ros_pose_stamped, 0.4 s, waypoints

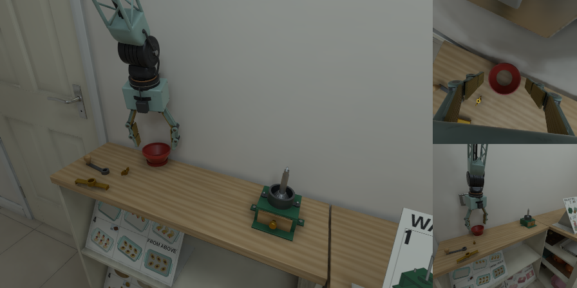R 840 136 944, 20 6 -98, 29 -96 0, 124. Camera 176 -356 1395, 82 31 -49, 38 -92 5
pose: {position: {x: 0.8396, y: 0.1356, z: 0.9437}, orientation: {x: -0.984, y: -0.146, z: -0.104, w: 0.016}}
gripper: {position: 0.1238}

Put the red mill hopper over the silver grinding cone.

pose: {position: {x: 0.8407, y: 0.1365, z: 0.9230}, orientation: {x: -0.984, y: -0.147, z: -0.104, w: 0.016}}
